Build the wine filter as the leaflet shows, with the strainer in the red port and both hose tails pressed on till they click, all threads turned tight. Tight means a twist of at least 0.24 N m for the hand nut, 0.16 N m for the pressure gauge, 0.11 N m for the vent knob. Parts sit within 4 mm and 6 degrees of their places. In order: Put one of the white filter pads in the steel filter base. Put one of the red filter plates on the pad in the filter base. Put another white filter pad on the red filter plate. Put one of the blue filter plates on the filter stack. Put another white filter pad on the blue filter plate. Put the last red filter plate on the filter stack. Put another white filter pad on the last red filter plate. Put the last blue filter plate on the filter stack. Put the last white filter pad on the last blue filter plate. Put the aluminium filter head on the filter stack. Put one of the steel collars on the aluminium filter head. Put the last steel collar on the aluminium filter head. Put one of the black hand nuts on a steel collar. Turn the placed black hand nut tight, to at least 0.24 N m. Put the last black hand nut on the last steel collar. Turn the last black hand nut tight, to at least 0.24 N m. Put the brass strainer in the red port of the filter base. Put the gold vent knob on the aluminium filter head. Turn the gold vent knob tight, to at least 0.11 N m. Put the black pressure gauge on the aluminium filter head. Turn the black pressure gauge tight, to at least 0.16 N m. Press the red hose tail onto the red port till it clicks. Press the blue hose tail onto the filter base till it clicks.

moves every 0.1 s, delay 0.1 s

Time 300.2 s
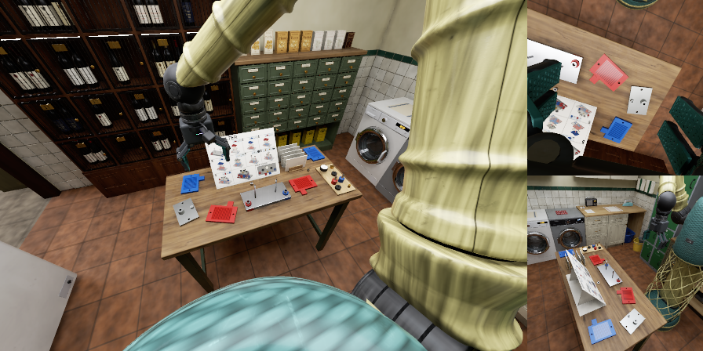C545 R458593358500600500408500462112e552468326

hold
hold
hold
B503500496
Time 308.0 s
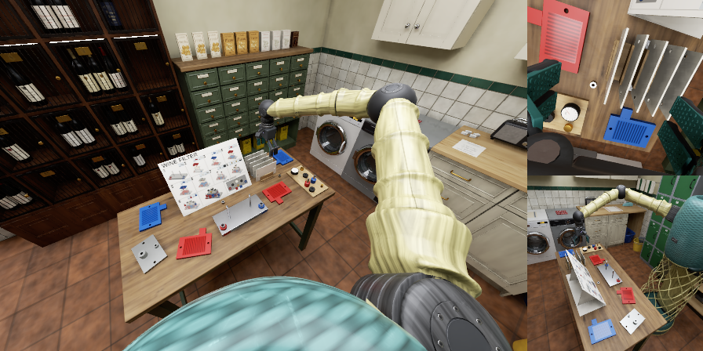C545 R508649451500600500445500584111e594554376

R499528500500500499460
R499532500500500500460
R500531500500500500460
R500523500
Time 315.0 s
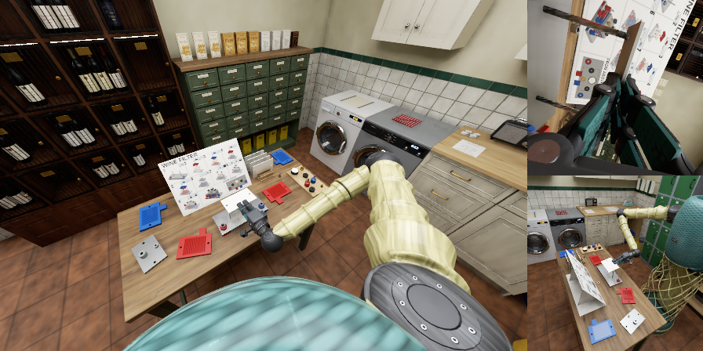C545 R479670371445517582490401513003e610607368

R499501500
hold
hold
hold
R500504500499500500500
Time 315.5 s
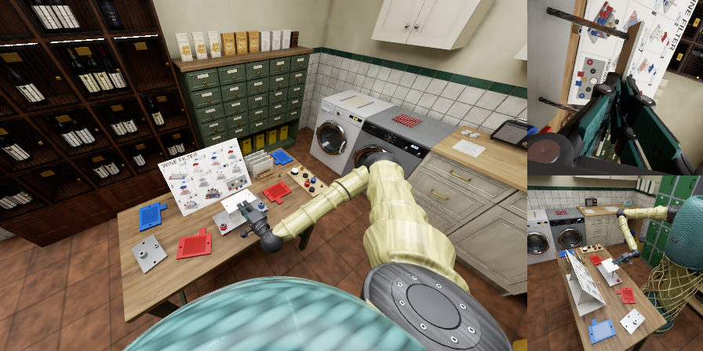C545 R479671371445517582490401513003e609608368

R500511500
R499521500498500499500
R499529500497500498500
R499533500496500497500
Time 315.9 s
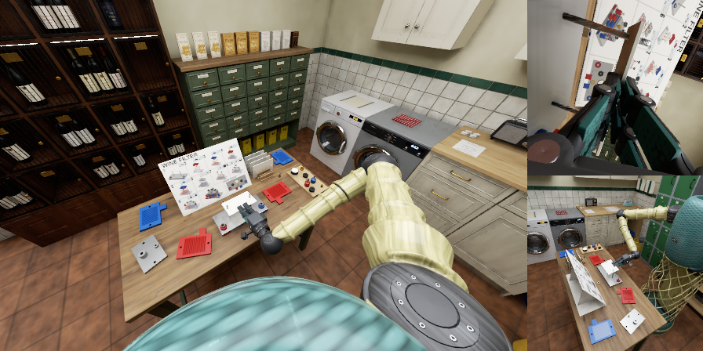C545 R479677371445519581489402516003e608609368

R499533501496500497500
R500527501497500498500
R500519500498500499500
R499511500e498506499
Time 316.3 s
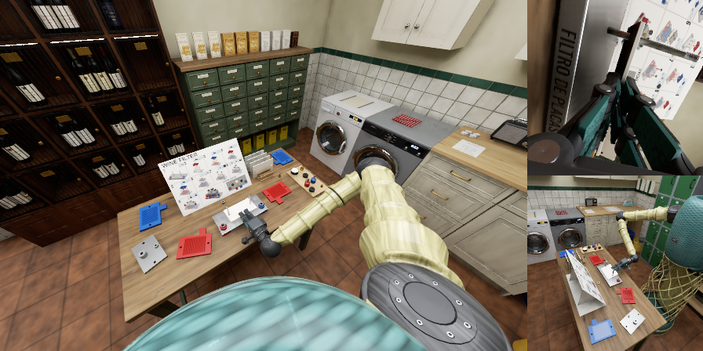C545 R479690371445524580486403520003e605614368

R499505500e501505498
hold
hold
R499500500500500500505
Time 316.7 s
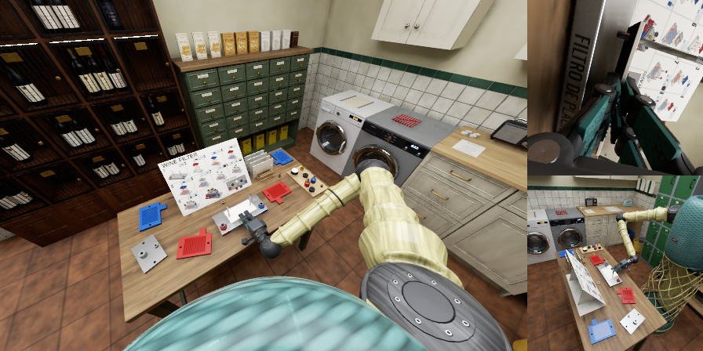C545 R479692371446525580486403520003e604616368

hold
R499499500500500500510
R500498499500500500504
R502498496
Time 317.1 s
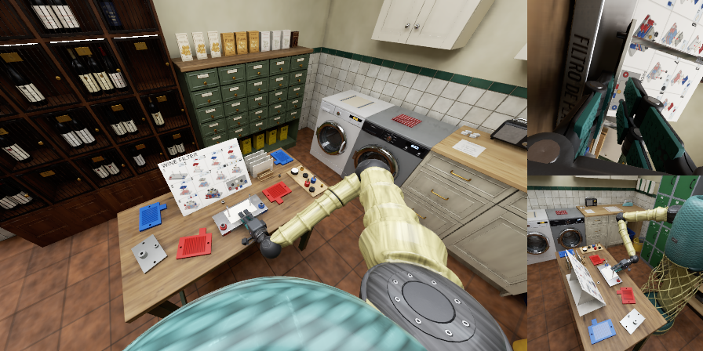C545 R479692371446525580486403520016e604616368

R506496491
R509494486500500500505
R512491483
R512488481
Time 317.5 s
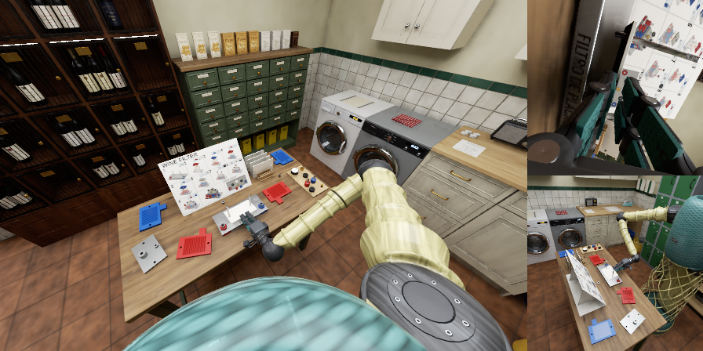C545 R482690367445525580486403521015e606615367

R508483484497501501500
R500476488492502503506
R488468493484505506500
R478463497476508509507
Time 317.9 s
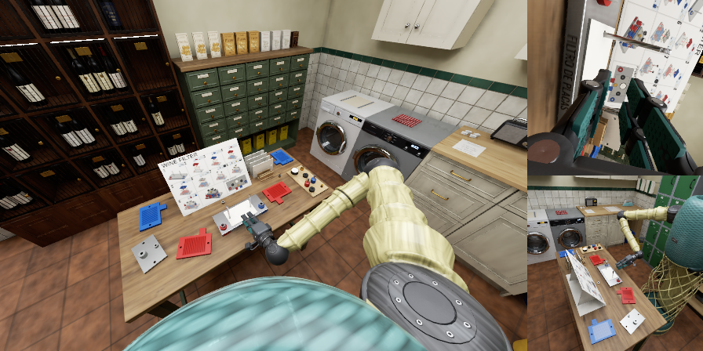C545 R484681361446530579489405529021e610613366

R471464499470512510500e486486511
R468466499467514510505
R468473498467516508500
R470481499468517505500
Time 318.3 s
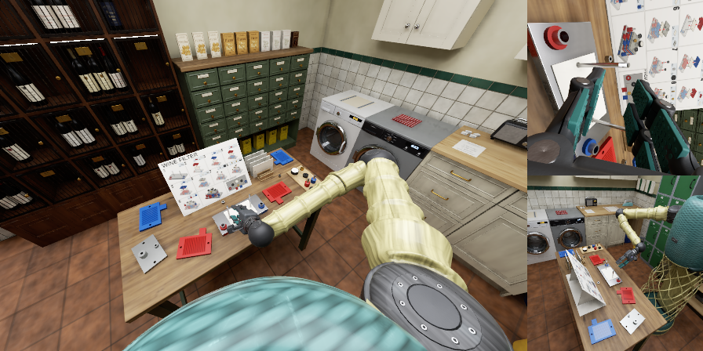C545 R472666360454556569512427567034e605606370

R472488498468518502505e467496513
R472493499467520498500e465503512
R472499498466522496508e459506511
R471501498466525493500e453506511
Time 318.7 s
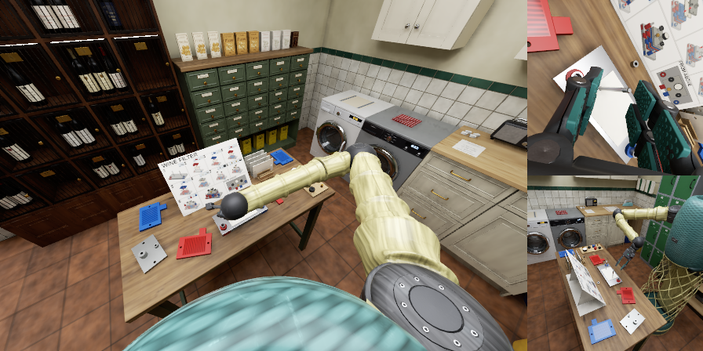C545 R460662360470584546535465587042e591604376

R470503498466528490500e449508510
R468508497471530490500e447512507
R467517498477531491500e450520502
R467529498484532494500e455527497
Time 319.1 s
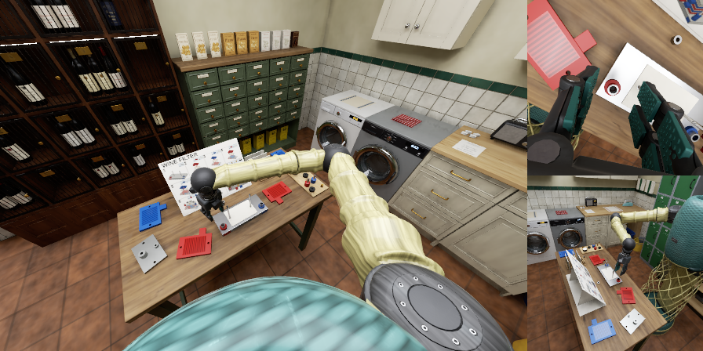C545 R447664359494599511568496573047e570608380

R466539499492532496500e461532493
R468544499497530498500
R472542500500527500500
R479533500501521501500
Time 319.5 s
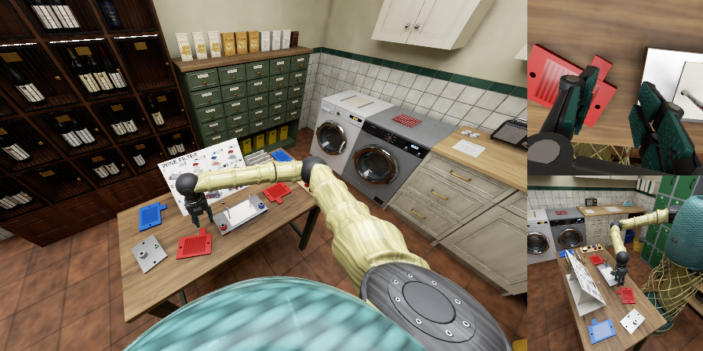C545 R433681359501600499594499535047e552620378

R486522500501514501500
R492512501501508501500
R497506500
R499501500501501500500
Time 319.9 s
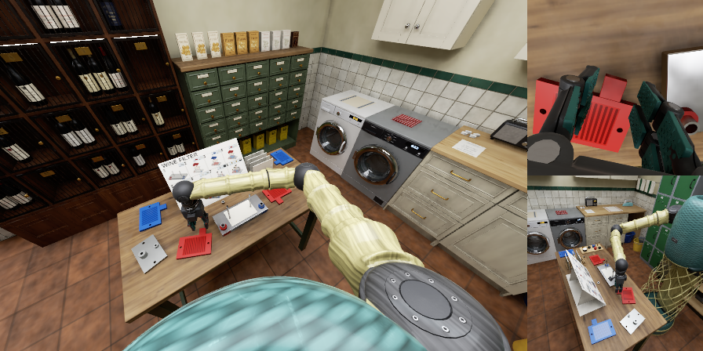C545 R427689359501600499599499517047e546627375

R500500500
hold
hold
R500503500
R500508500
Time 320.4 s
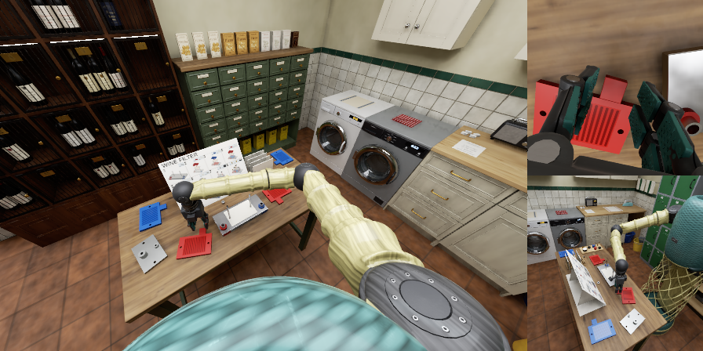C545 R427690359501600500599499516047e546627375

R500515500e502509496
R500519500501499500500e502512495
R500520500
R500517500
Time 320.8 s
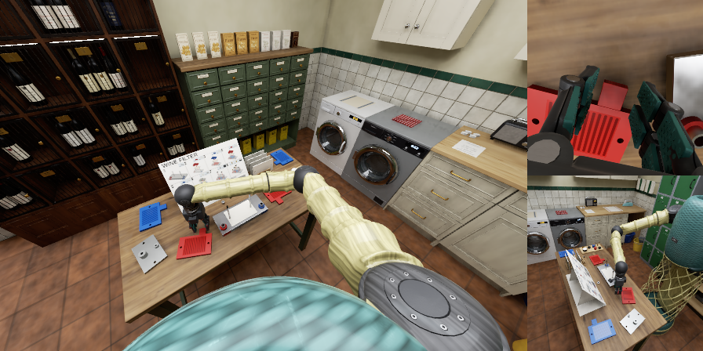C545 R427695359501600500599499517047e546630374

R500511500
R500506499
hold
hold
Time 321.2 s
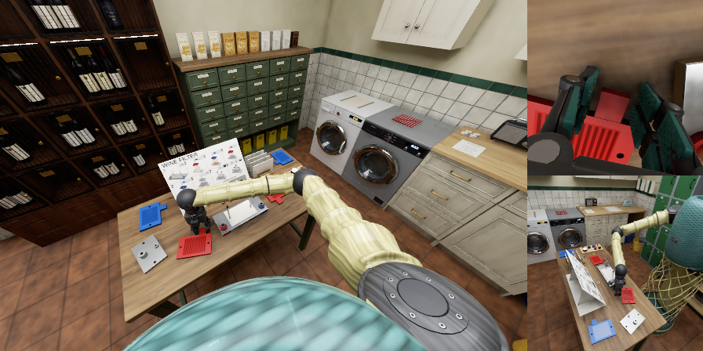C545 R428700359501600501599499517047e546632373

R500499500500500501477
hold
hold
hold
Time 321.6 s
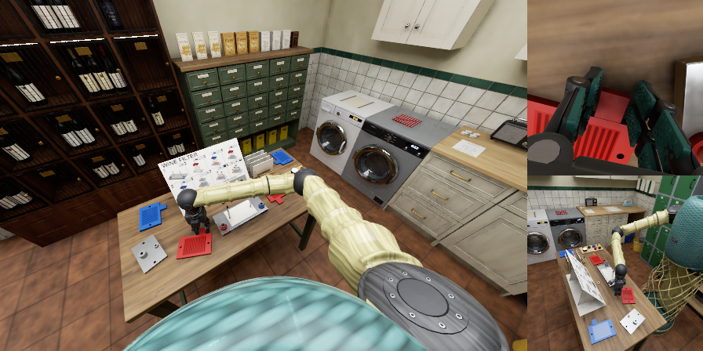C545 R428700359500600501599500517031e546632373

hold
hold
R500497499500500500490
R500493499
R500485500500499500500
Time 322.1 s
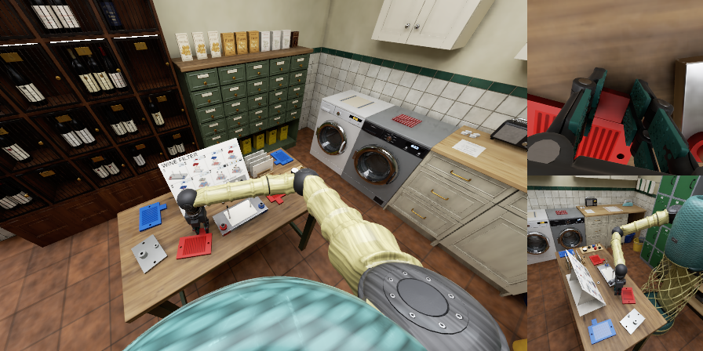C545 R428700359500600501599500517031e546632373

R502478500499496500500
R506469500499488500500
R510463500500480499500e508478509
R514459501500472499500e512474510
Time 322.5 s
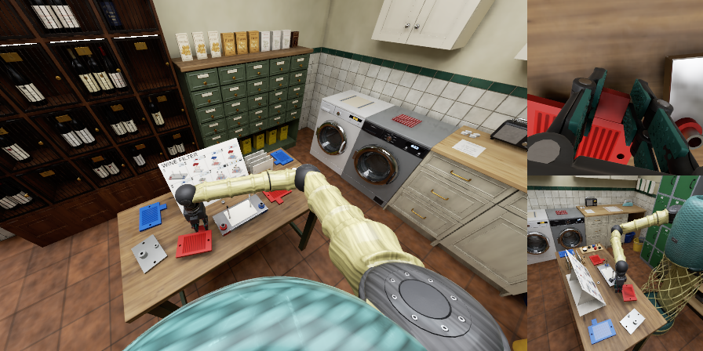C545 R429691359500600501597500526031e548627375

R517458500499466499500e515470511
R519456500499462500500e517467511
R519456500499461500500e518466510
R519460500499461499500e518469508
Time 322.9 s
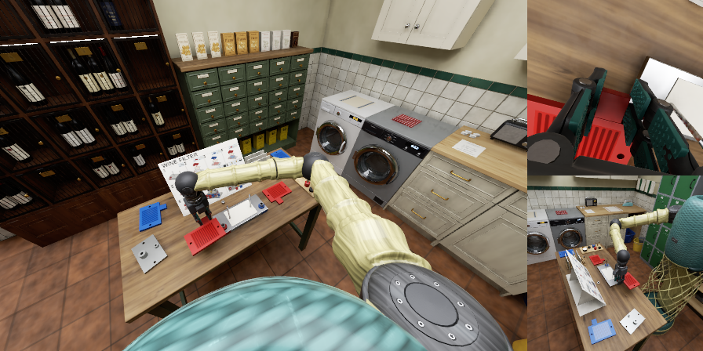C545 R436673359500600501574499567031e554614380

R519466500499460499500e517475505
R519476500499460499500e517481503
R520485500500460499500
R520493501500461499500
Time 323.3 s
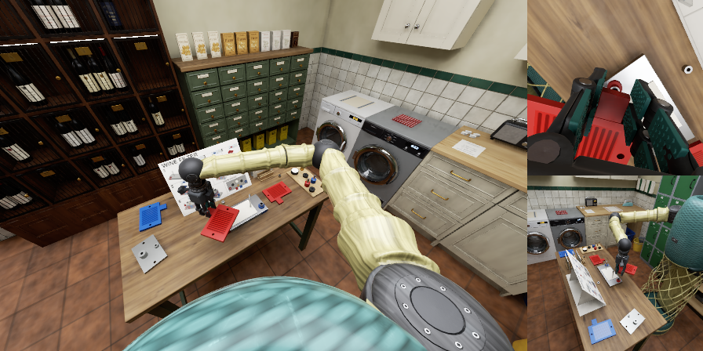C545 R444659359500600501524499597031e562603382

R519497501499461499500e520490500
R519499500499461499500e520493499
R519499500500461499500e519492499
R519499500500461499500e518494498
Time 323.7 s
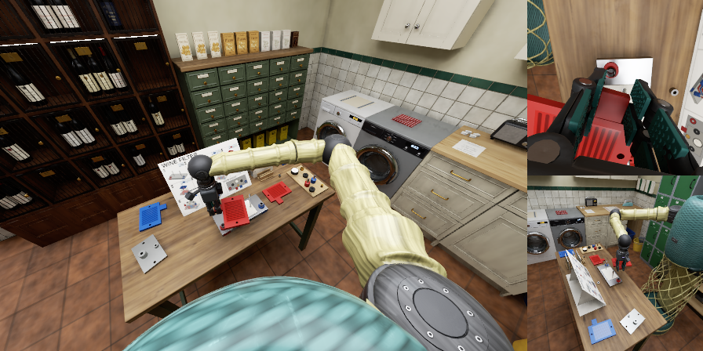C545 R452657359500600501466499594031e570598382

R519500500499461499500
R519501500499461499500
R519502500500461499500e518494497
R519503500500461499500e519495497
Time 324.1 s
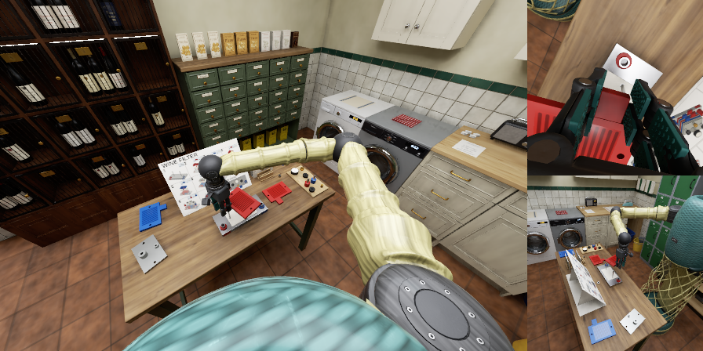C545 R461658359500600500419500559031e578595381

R520505500500461499500e519496496
R519506500500461500500e520495496
R519507501500462500500e519496495
R518507500500463499500e518496496
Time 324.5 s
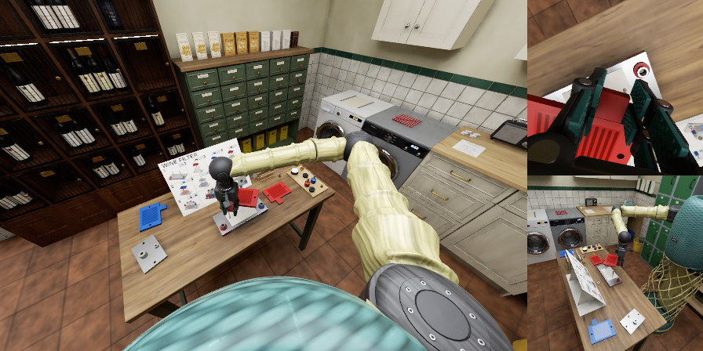C545 R469660360500600500400500504031e587593379

R517505500501466499500e516495496
R513505500501472500500e514497496
R510503500500479500500e511499496
R506502499500486500500e506498498
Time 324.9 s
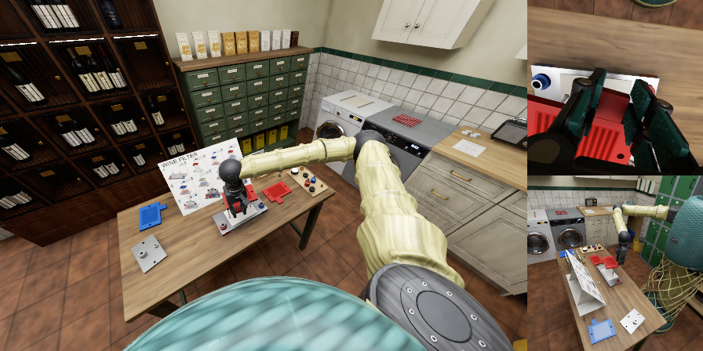C545 R476663360500600500410500456031e594592377

R503501500501493500500e504499499
R501500500501497500500
hold
hold
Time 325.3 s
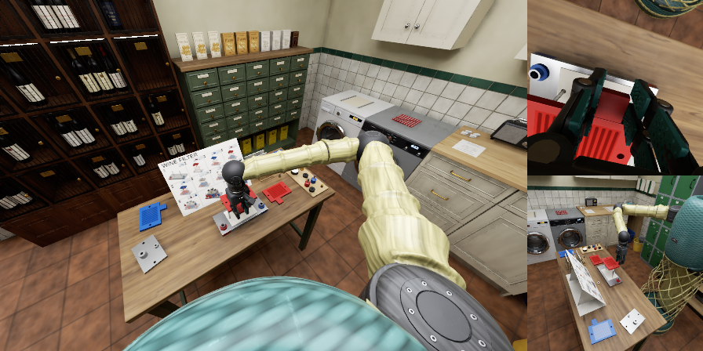C545 R478664360500600500418500443031e596592376

hold
R500500500
R500502500
R500504500500499500500
R500506500
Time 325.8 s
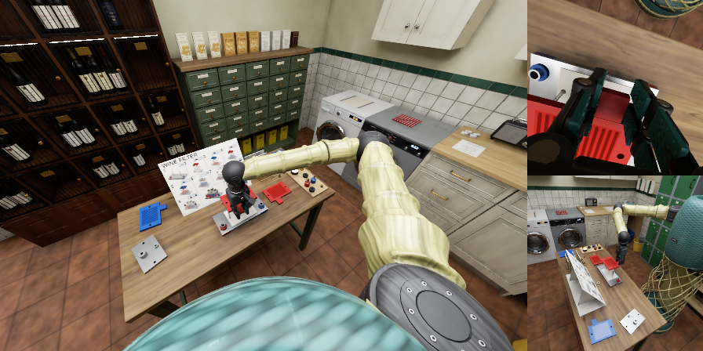C545 R478665360500600500418500443031e596592376

R500507500
R499507499
R499505499
R500503499
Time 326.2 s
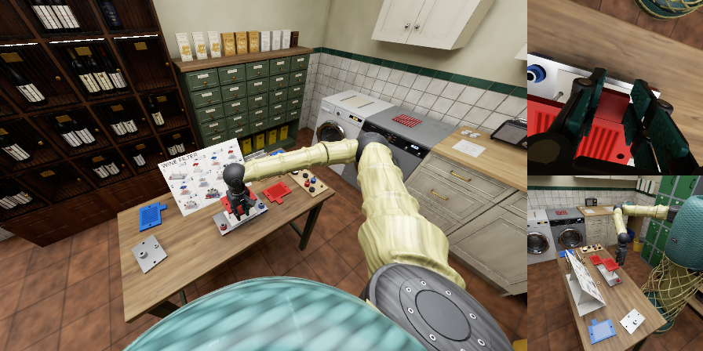C545 R478668360500600500418500443031e596593376

R500501500
hold
hold
hold
R500505499
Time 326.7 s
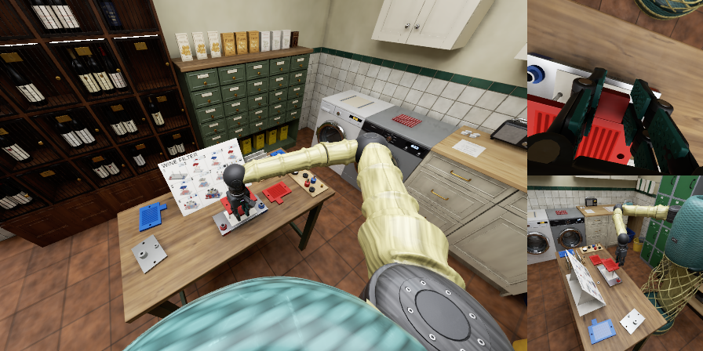C545 R478668360500600500418500443031e596594376

R500512499
R500523500
R499532500e496518498
R499537500e496520498
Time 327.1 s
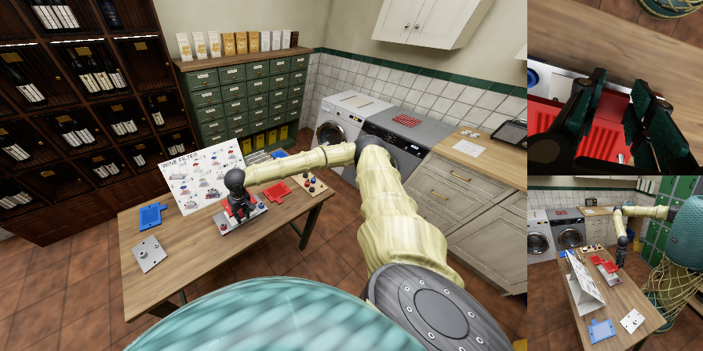C545 R478676360500600500418500443031e595596376

R500537500501500500500e496518498
R500530500e497515498
R500522499e498511498
R500513499e499508498
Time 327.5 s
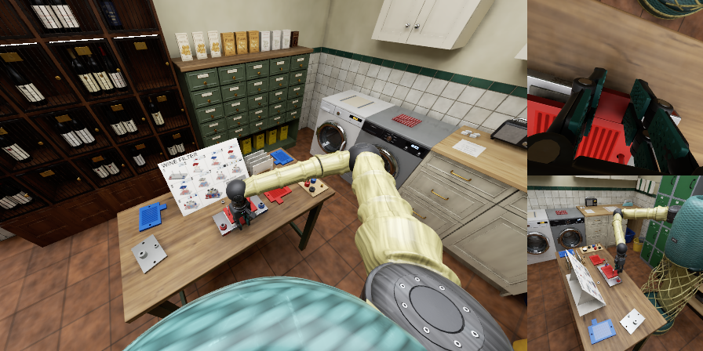C545 R478690360501600500418501443031e593603375

R500505500
R500501500
hold
hold
R499499500500500500504
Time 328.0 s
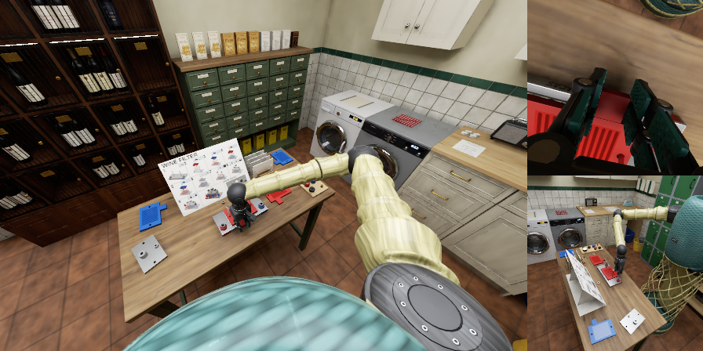C545 R478693360501600500418501443031e593606375

hold
R500500500500500500510
R500498499500500500506
R500496499
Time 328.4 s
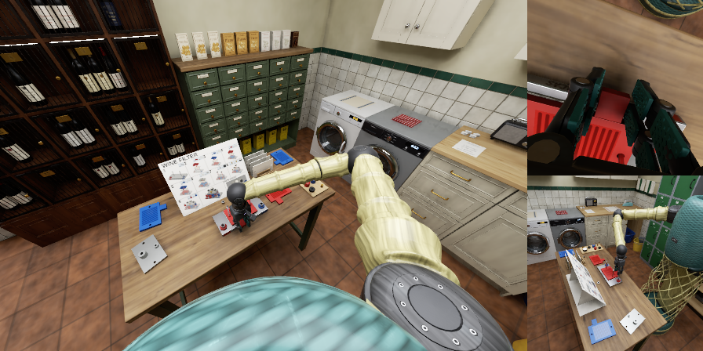C545 R478693360501600500418501443041e593606375

R500490500500500500506
R500483501
R500473503500501500500
R501465505500503500495e506485501
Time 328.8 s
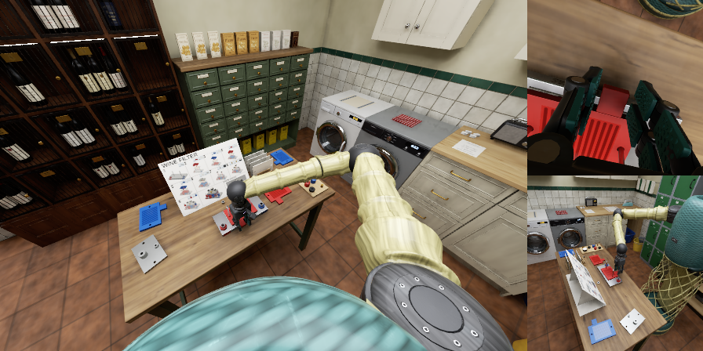C545 R478689360501600500418500443044e594603375

R503458511500506500500e508482500
R504454517500508500490e510478500
R506453524500511499500e510475500
R507456530500514499496e511477499
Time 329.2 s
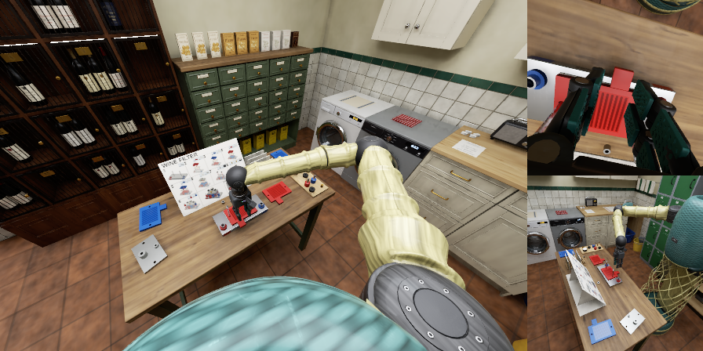C545 R480671365500600500414500449032e597595376

R509466539500518500500e511483497
R511478546500522500494e512491496
R513490553500525500500e510496496
R514496558500527500500e508497497
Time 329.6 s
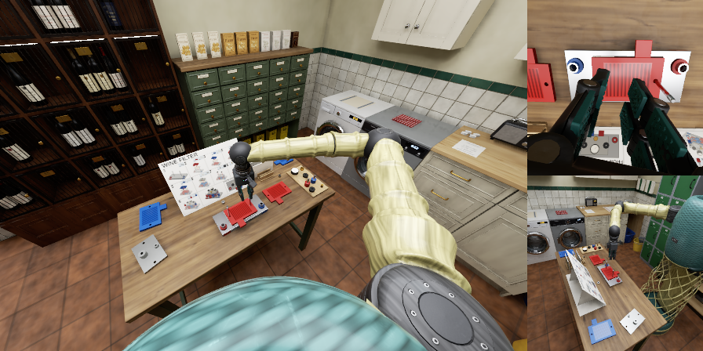C545 R483657381501600500404501473022e602588375

R515499560501528500500e505498498
R514500559501528500496e500500500
R514500559501527500500e498498501
R514502559501527500500e495501502
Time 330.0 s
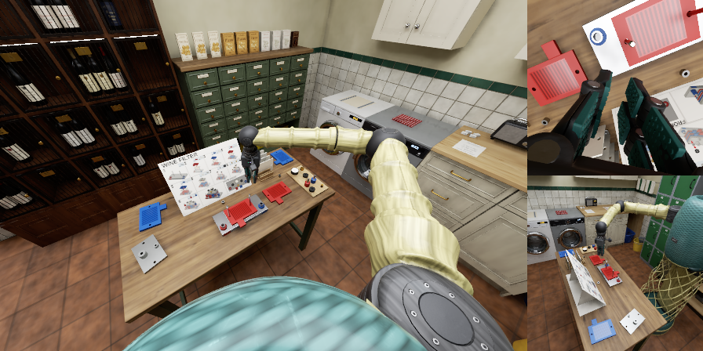C545 R490656406500600500401500514018e604587374

R514505559501528500500e492504503
R514510558501528499500
R514515556501526499500
R513519554502525500500
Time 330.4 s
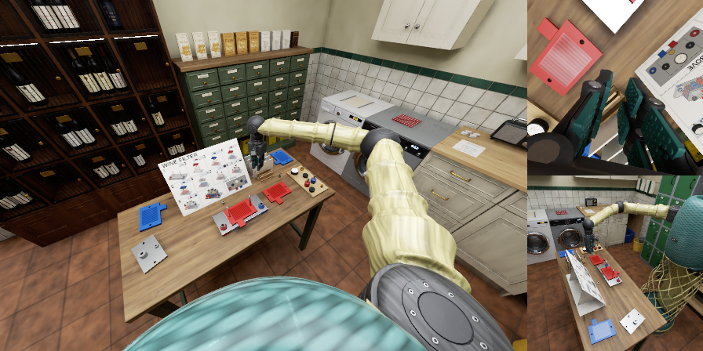C545 R496658431501600499415501553018e601588375

R511520548502523500500
R509518541502520500500e483511505
R507513530502514500500
R504509519501509500500
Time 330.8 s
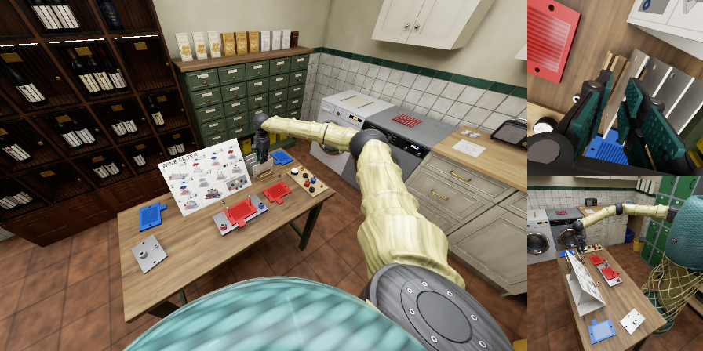C545 R501666452500600499438501578018e593591377

R502505509501505499500
R500502503
R499500501
hold
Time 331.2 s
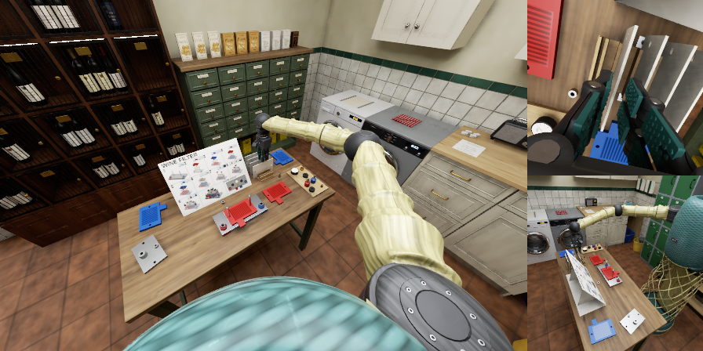C545 R503668458501600500445501583018e590593378

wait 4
R500499499
hold
hold
hold
R499503499
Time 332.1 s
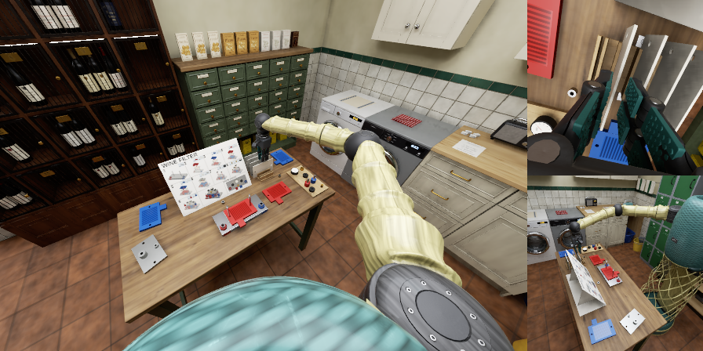C545 R503668458501600500445500583018e590593378

R499507499
R499514499
R499518500
R499519500
